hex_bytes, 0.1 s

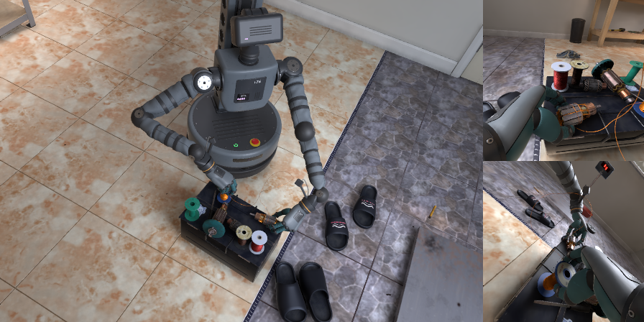R 84 1356 927, 10 99 -5, 92 -11 -38, 27, tips 16 25 123, 24 70 125, 6 63 125, -10 43 55, -22 42 50. L 277 1404 819, -62 76 20, 35 4 94, 34, tips 16 -21 125, 24 -71 126, 6 -68 126, -10 -43 56, -22 -42 51. Camera 1595, 9 78 62, 99 -11 0

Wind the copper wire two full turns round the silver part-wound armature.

7FE7FE80F800800800DF1800800800800800800800800800800800800800800800800800800800800800CCE800800800800800800800800800800800800800800800
